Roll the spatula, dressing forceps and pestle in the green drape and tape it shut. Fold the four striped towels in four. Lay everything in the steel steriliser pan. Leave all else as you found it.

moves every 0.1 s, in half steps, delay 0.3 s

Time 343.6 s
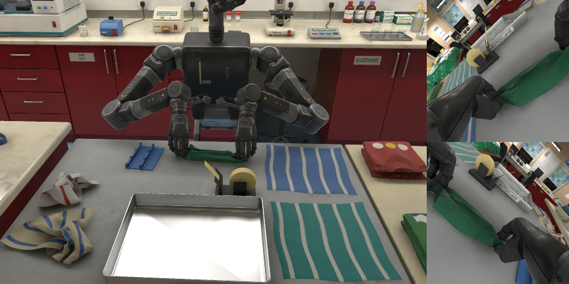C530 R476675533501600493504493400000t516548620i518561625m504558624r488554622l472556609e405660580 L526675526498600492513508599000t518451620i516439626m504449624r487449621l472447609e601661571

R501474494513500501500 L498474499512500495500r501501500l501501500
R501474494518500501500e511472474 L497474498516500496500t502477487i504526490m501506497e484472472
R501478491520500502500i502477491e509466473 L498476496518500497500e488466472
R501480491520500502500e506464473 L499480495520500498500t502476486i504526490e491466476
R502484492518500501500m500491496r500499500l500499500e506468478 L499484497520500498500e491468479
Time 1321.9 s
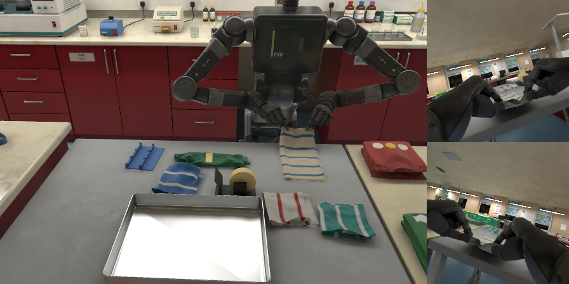C530 R573664558552560438498429430000t515539625i517552626m507545563r490542556l478542551e472638594 L594664557446560441502571570000t516461626i518448626m506455563r490458556l478458551e696633596

R499476478523500500500 L500476477523500497500
R500480477522500499500 L498480476522500499500e503466474
R500484477519500499500 L499484478519500499500
R499488481514500499500 L498488483516500500500
R498492487512500500500 L499492486512500500500
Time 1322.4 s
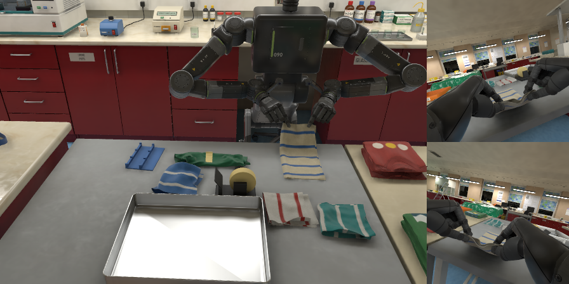C530 R573658554552570451498444417000t515538625i517552626m507545563r490543556l478542551e470632590 L594658553446571454502556583000t516461626i518448626m506455562r490457556l478458551e698626593

R498494492 L499494490507500500500
hold
hold
hold
hold
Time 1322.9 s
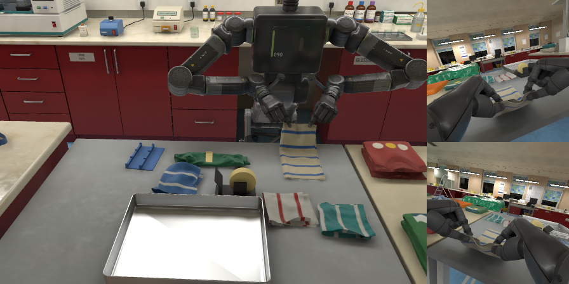C530 R572656550552575459498453412000t515538625i517552626m507545563r490543556l478542551e469627587 L594656550446575462502547588000t516461626i518448626m506455562r490457556l478458551e698621589

R499498497504500500500 L499496497503500499500
R500496493506500501500 L500496493504500500500
R498494487509500501500 L500492488509500501500
R497492485512500500500e497476485 L499492486512500500500
R496490479516500500500e497468482 L498490480517500498500
R497490477519500499500e497466482 L498490476519500499500
R496490475521500500500 L499490474519500499500
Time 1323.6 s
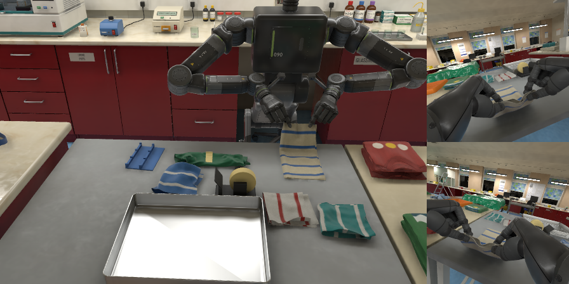C530 R572656549552577462498457410000t515538625i517552626m507545563r490543556l478542551e469624585 L594655548446577465502543590000t516461625i518448626m506455562r490457556l478458551e699619587

R496490475521500500500 L499490474519500499500
R497492473521500500500 L499492474522500499500
R497494473519500499500 L497492473522500499500
R496494475519500499500 L496494475521500500500
R496494475522500499500 L497494473519500499500e493468480
